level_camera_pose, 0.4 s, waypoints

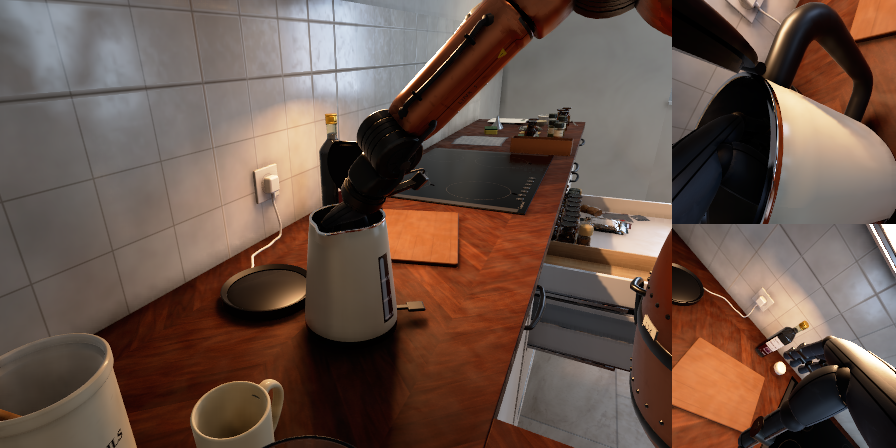R 279 3 866, 0 100 0, -86 0 52, 81, tips 13 -10 103, 18 89 104, 3 90 105, -11 90 102. L 8 306 611, 6 99 -11, 73 -12 -68, 52, tips 13 -7 104, 18 -71 105, 3 -72 105, -11 -72 102. Camera 422, -2 37 93, 100 5 0
R570501466500600500414500552081t500500500i500500500m500500500r500500500 L502577403506599489573488432052t500500500i500500500m500500500r500500500

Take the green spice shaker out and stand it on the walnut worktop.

L502577403506599489573488433044t500494500i500505500m500505500r500505500
